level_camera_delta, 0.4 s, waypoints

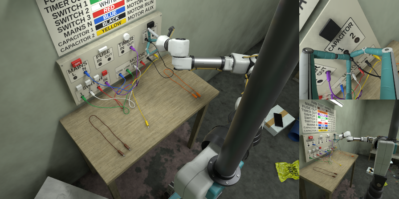R -4 791 1005, -51 46 73, 46 86 -22, 6, tips 0 -4 165, 11 4 168, -10 5 167. Base. Camera 1036, 1 80 60, 100 -1 0

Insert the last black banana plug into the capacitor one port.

R497499499506498505494t500502500i487497492m513495493 B500500500
